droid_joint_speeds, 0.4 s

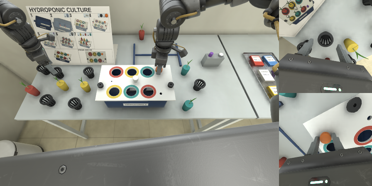R joints 106 18 -119 103 -64 10 101, 512 -156 961, -1 0 -100, -95 31 0, 41. L joints 101 35 -125 68 -67 18 -117, 615 404 935, 0 1 -100, -88 -47 0, 75. Torso joints 766. Base. Camera 116 -8 1444, 49 -6 -87, -12 -99 0

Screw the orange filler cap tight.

[0.11, -0.07, -0.21, 0.03, 0.21, 0.04, -1.97, 0.63, 0.00, 0.00, 0.00, 0.00, 0.00, 0.00, 0.00, 0.32, 0.002, 0.000, 0.000, 0.000]
